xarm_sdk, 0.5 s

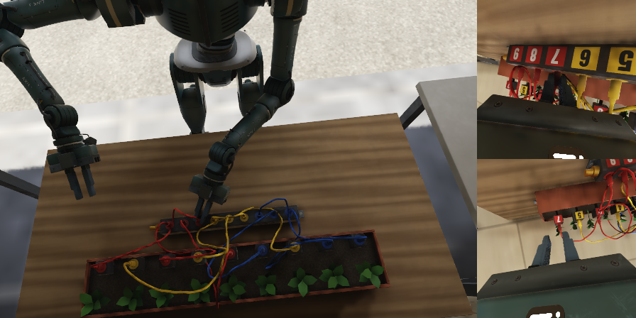R 503 -364 1019, 85 15 -50, -17 99 0, 24. L 567 -80 884, 76 -42 -50, 48 88 0, 11. Base. Camera 752 59 1729, -40 -1 -92, 8 100 -4
right.set_servo_cartesian([502.6, -363.5, 1018.6, -180.0, 59.9, -170.2])
right.set_gripper_position(183)
left.set_servo_cartesian([567.1, -79.5, 883.8, 179.9, 60.0, 151.0])
left.set_gripper_position(83)
base.move(0.0, 0.0, 0.0)

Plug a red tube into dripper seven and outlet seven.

right.set_servo_cartesian([502.9, -363.6, 1018.9, -179.9, 59.9, -170.2])
left.set_servo_cartesian([567.3, -79.5, 884.8, 180.8, 59.9, 151.7])
left.set_gripper_position(183)
